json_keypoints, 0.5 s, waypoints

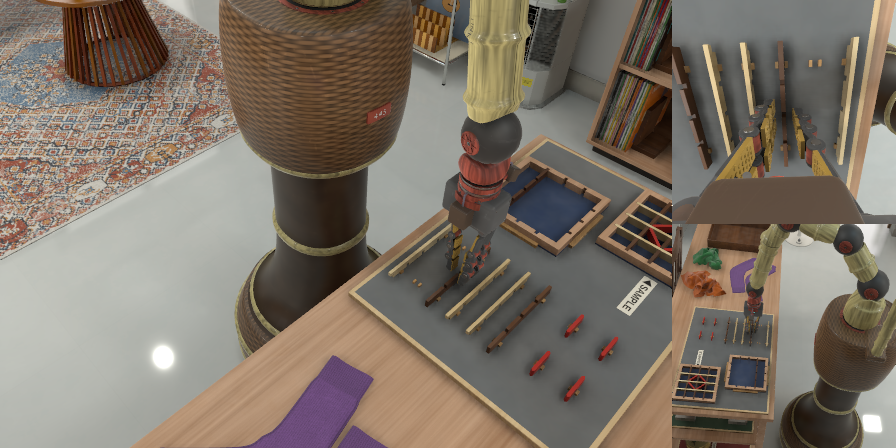R 520 -87 47, 0 -1 -100, -100 -9 0, 22. Base. Camera 918 -680 843, -55 44 -71, 63 78 0
{"arm": {"points": [519.9, -86.0, 167.3, 540.9, -85.4, 47.3, 499.1, -89.0, 47.3]}, "base": [0.0, 0.0, 0.000]}

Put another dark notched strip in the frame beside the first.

{"arm": {"points": [520.0, -86.4, 156.1, 537.8, -86.1, 36.1, 502.0, -89.2, 36.2]}}
